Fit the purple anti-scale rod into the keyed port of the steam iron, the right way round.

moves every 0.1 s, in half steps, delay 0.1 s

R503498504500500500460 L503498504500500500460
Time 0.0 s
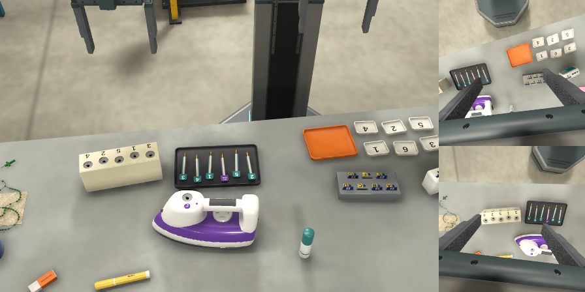C549 R442676475500600500600500498128e404620550 L559672486500600500600500498128e642618500

R508504502500500500460 L500500500500500504460
R517512498497500501460 L496504498500500509460
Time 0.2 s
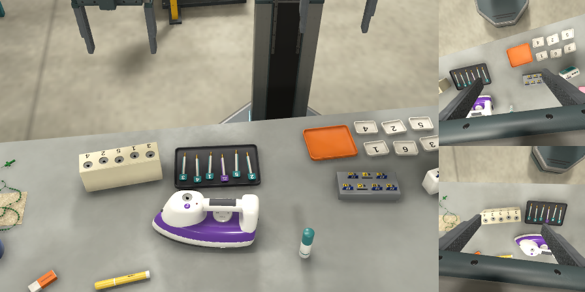C549 R442676475500600500600500498111e404620550 L559672486500600500600500498108e642618500

R533528493496498500460 L493512492502502517460
R548544487493496501463 L488520489503502524460
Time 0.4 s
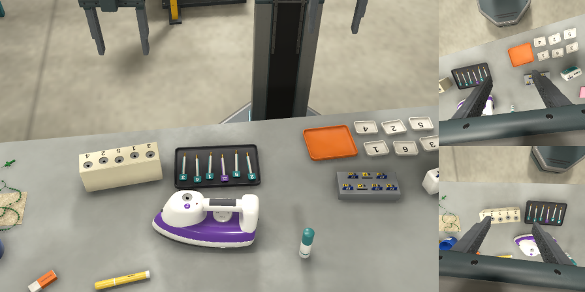C549 R444677474500600500600500498073e404620550 L558672486497600500600503498071e643618500

R564562482491496500500 L482526483504502534467
R577578480489496499500 L477530479503502540500
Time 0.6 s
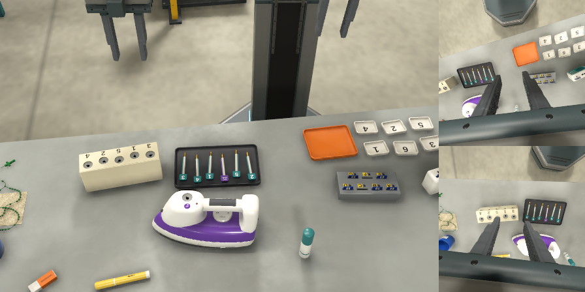C549 R448681473500600498600500499050e404621548 L557674485490600501600510497031e645621500

R585586477488496498500e520520459 L474532477502504547500
R587590477487496500500 L475534475503504549500
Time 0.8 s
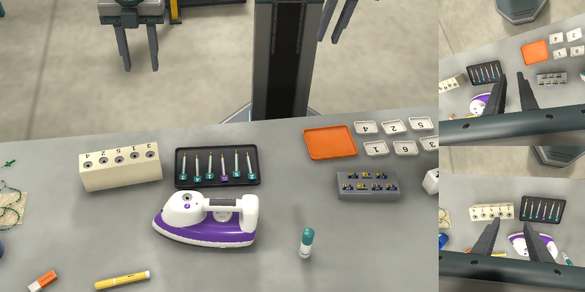C549 R454688471500600495600500500050e405623546 L555677482479598503598521497022e649627500

R587590477487494500500 L472532476503504549500
R589590478487494500500 L475532475505504550500
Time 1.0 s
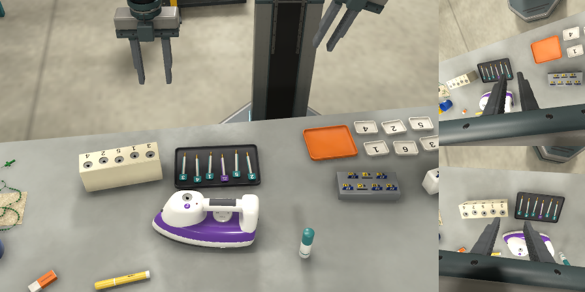C549 R461695469500600491600500501050e407624542 L552680480465594504594535496022e654634501

R590592476488494498500 L472530476506504548500
R588592475488496498500e542528439 L473530474505502550500
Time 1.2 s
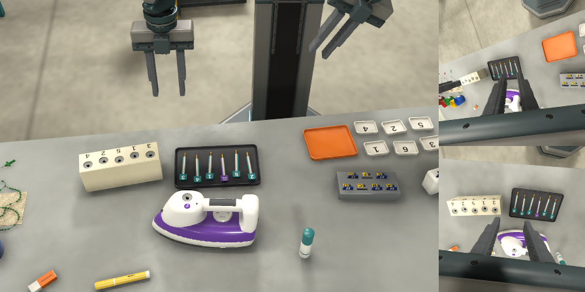C549 R468703467500599488600500503050e409626538 L550682478453588506588547495022e659642501

R588590475488496498500 L475530475503502549500
R587590477487494500500 L475528475503502549500
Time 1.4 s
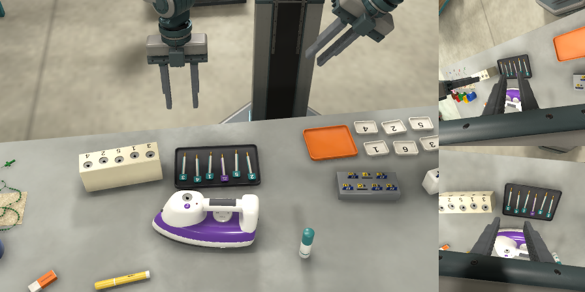C549 R475711464501599485600500504050e412629533 L548685476441580508580559496022e662650503

R587592478487494500500 L477528476503504549500
R584594479487494500500 L477526476504504548500
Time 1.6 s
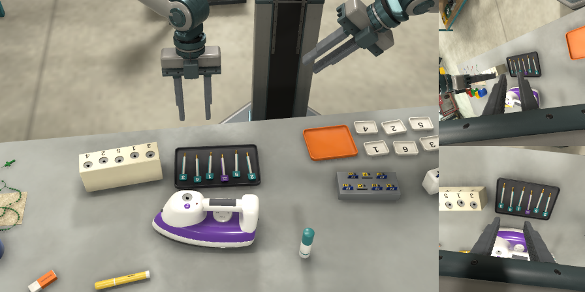C549 R482719462501598481600500506050e416631528 L546688474431572509571570496022e665659505

R574600481488496498500 L477526476504504548500e506604523
R561606483490496497500 L477524476504504548500e498602524
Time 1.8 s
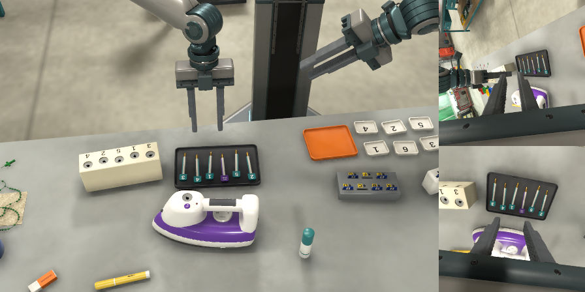C549 R489727460501598478600501507050e421635523 L543690471422561511561579496022e666668506

R542606489 L478524477505502546500
R523600494496498500500e530554470 L482520479503502540500
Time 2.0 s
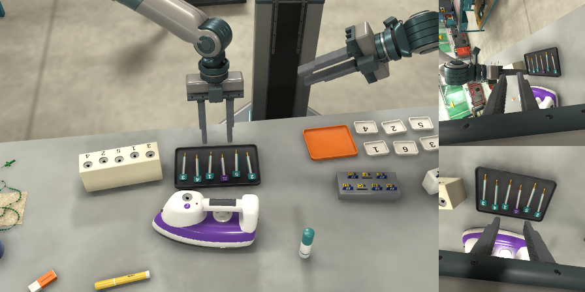C549 R494736459502597476600500508050e424640519 L542692469414550513550587496022e667676508

R509582500 L486516483503500533500
R504560502 L490510490502500526500
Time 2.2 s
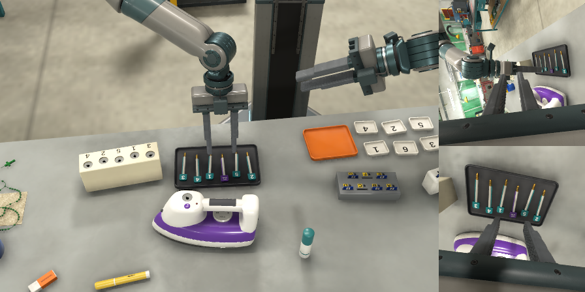C549 R496744458502597475600500509050e427645516 L540694467409540514540592497022e666684510

R501534503 L492506494500500516500
R499516502
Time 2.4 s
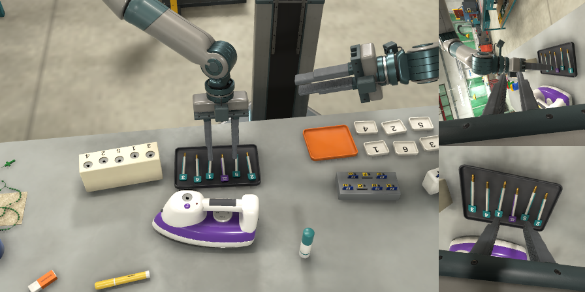C549 R496749458502597474600501509050e428647515 L539695466407533514533594497022e665690512

hold
hold
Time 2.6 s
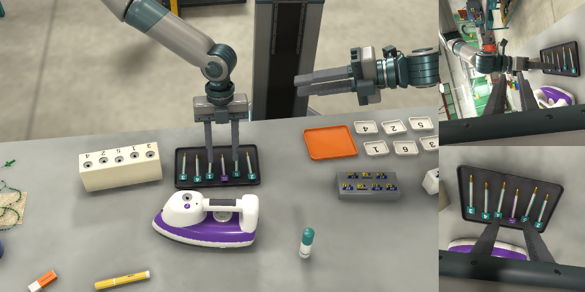C549 R496751458502597474600501509050e429649514 L539695466406531514531595497022e664692512

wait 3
R501496503 L500498504
L501496507
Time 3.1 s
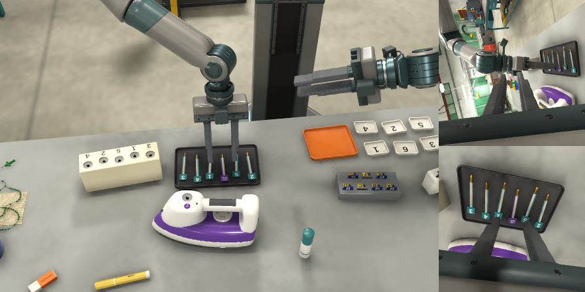C549 R496751458502597474600500509050e429649514 L539695466406531514531595497022e664692512

R500494504
hold
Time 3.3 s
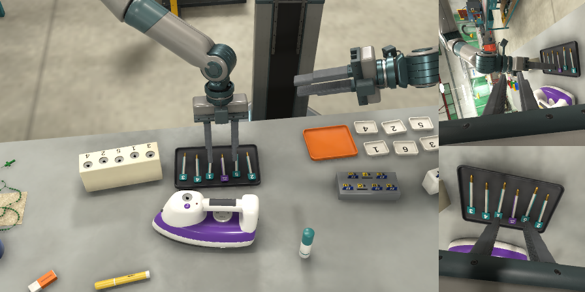C549 R496751458502597474600500509050e428649514 L539695466406531514531595497022e664692512

R501496503
hold
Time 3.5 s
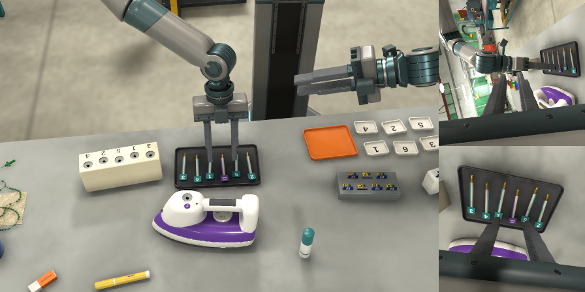C549 R496750458502597474600500509050e428649515 L539695466406531514531595497022e664692512

hold
R501500503500500500466 L499498502501500503500
R502508505 L498500499502500505500
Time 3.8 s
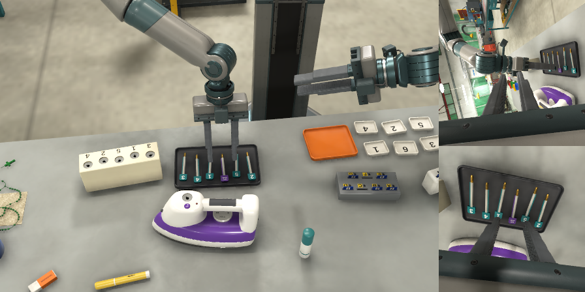C549 R496750458502597474600500509050e428649514 L539695466406531514531595497022e664692512

R502520505 L496504498501502510500
R503530506 L496508495501502514500
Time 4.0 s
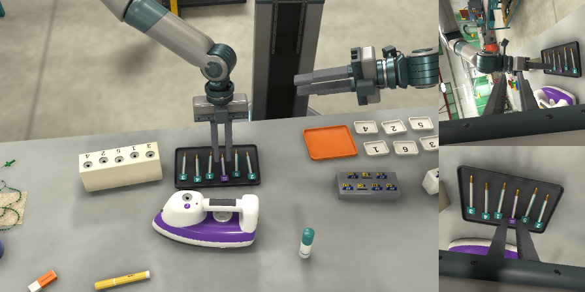C549 R496751458502597474600500509016e428649514 L539695466406530514529596498022e664693513

R502536505 L492512494502502522500
R502538505499500497500 L491512488503502529500
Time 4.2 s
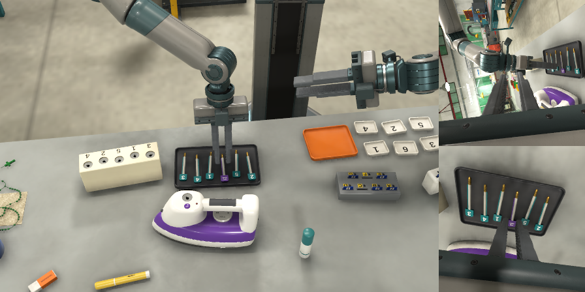C549 R496754459502597474600501509016e429650514 L538696465405526515526597498022e663695513

R502536505 L487518486504502531500
R501530503 L489516487504502531500
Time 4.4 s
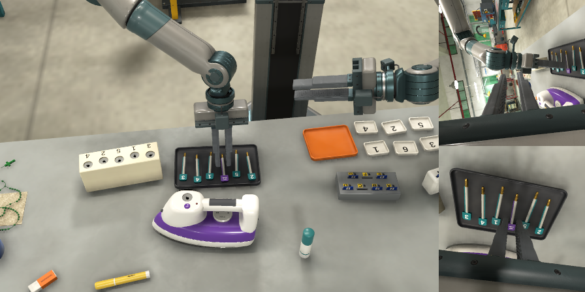C549 R497757459502597474600500509016e429653514 L538697464403517516517598499022e661700514

R501524503500500500500 L490514490503502529500
R501514503 L493510492502500522500
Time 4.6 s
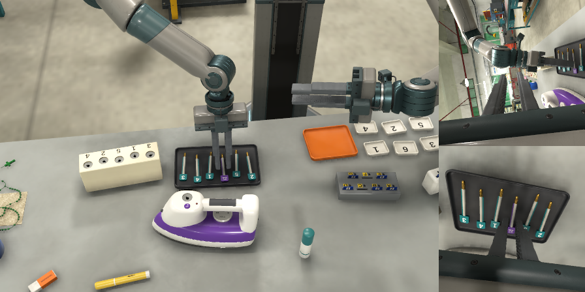C549 R497760459503597474600499509016e429655514 L536699463402509517509600500022e657706516

L496506495500500516500
hold
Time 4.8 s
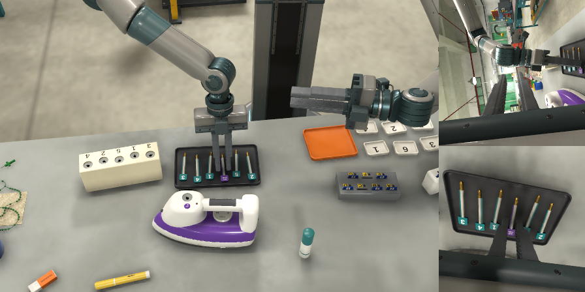C549 R497761459503597474600500509016e429656514 L536700462402502517502600500022e654711518

hold
hold
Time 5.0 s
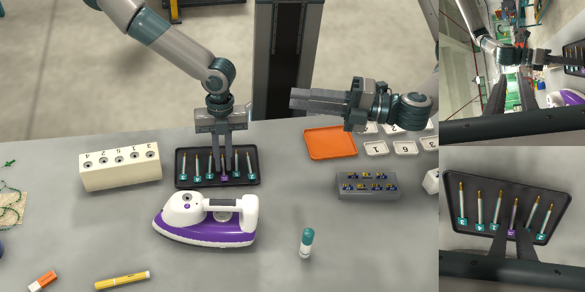C549 R497761459503597474600500509016e429656514 L536700462402500517500600500022e652712518

R502498501500500500484
hold
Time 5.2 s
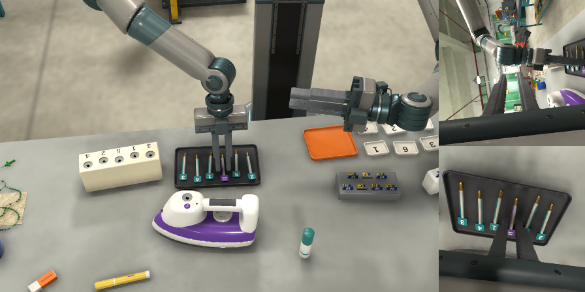C549 R497761459503597474600500509016e429656514 L536700462402500517500600500022e652713518

hold
R501498503
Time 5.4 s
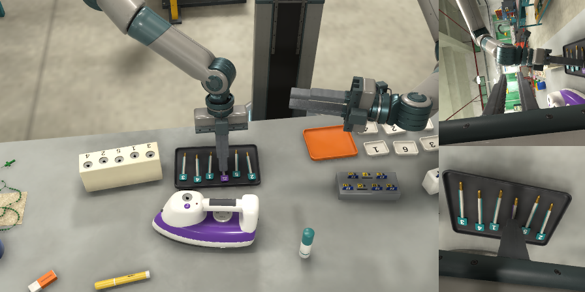C549 R497762459503597474600500509000e430656514 L536700462402500517500600500022e652713518

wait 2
R501498503500500500514
hold
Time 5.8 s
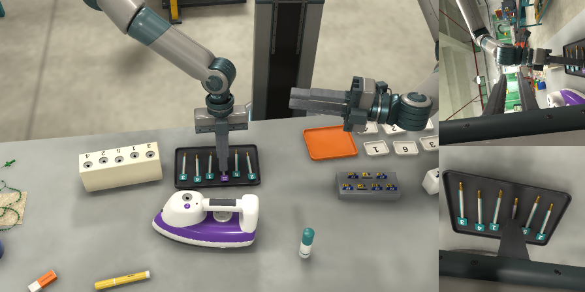C549 R497762459503597474600500509000e430656514 L535700462402500517500600500022e652713518

hold
hold
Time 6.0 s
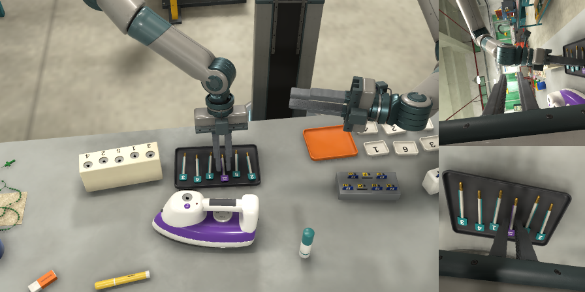C549 R497762459503597474600499509014e430656514 L535700462402500517500600500022e652713518

R499490502
R499478502
R499456502500500500536
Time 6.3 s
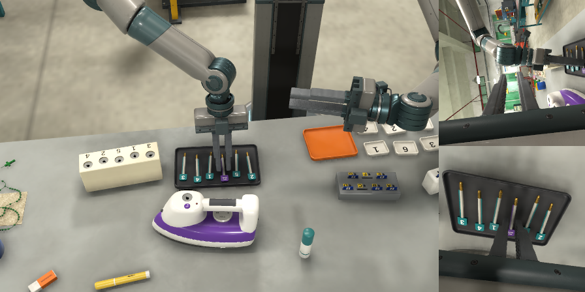C549 R497761459503597475600499509014e430656514 L536700462402500517500600500022e652713518

R501436503
R504430502e496454503
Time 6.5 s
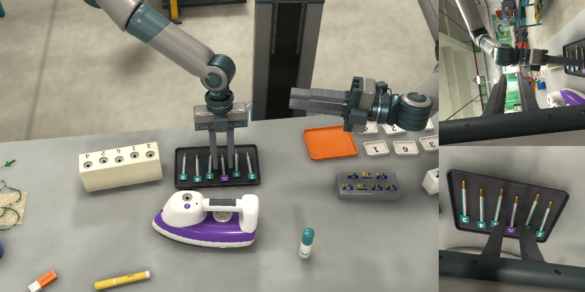C549 R496758459503597475600499509043e429654514 L535700462402500517500600500022e652713518

R503438504e499462502
R501458503
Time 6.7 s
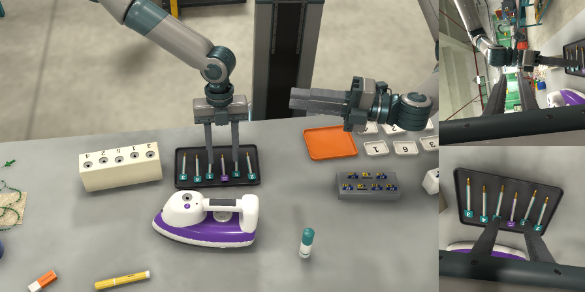C549 R497752459503597474600499509050e428651515 L535700462402500517500600500022e652713518

R500478504
hold
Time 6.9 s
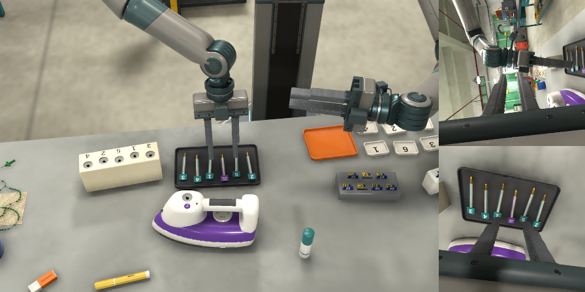C549 R497748459503597474600499509050e428648515 L536700462402500517500600500022e652712518

hold
hold
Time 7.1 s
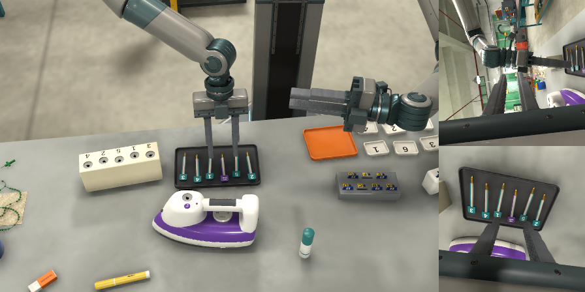C549 R497748459503597475600499509050e428647515 L535700462402500517500600500022e652713518

R501508498499502502466 L503502499
R500520496 L502506496
